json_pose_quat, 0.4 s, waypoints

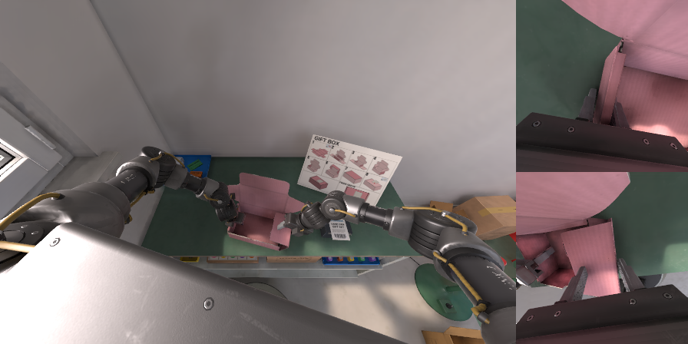R 425 -17 875, -2 41 -91, 8 -91 -41, 55. L 429 229 800, 23 0 -97, 2 -100 0, 22. Base. Camera 118 20 1625, 60 18 -78, 29 -96 0
{"right": {"position": [0.425, -0.017, 0.875], "rotation": [0.207, -0.977, -0.041, -0.001], "gripper": 0.055}, "left": {"position": [0.429, 0.229, 0.800], "rotation": [0.001, 0.993, 0.008, 0.116], "gripper": 0.022}, "base": [0.000, 0.000, 0.000]}

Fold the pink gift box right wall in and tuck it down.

{"right": {"position": [0.425, 0.016, 0.862], "rotation": [0.081, -0.994, -0.068, -0.004]}, "left": {"position": [0.431, 0.229, 0.786], "rotation": [0.000, 0.992, 0.007, 0.128]}, "base": [0.000, 0.000, -0.001]}
